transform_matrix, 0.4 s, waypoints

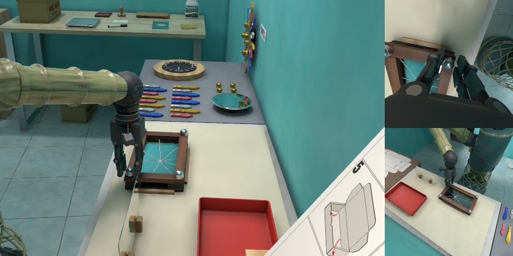R 695 -132 80, 1 0 -100, -99 11 -1, 32. Base. Camera 866 -1093 694, 0 89 -45, 100 2 3
matrix: -0.108 -0.994 0.006 0.695 -0.994 0.108 -0.003 -0.132 0.002 -0.006 -1.000 0.080; gripper: 0.032
base: 0.000 0.000 0.000

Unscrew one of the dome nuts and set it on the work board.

matrix: -0.838 -0.545 0.003 0.695 -0.545 0.838 0.002 -0.132 -0.004 0.000 -1.000 0.081
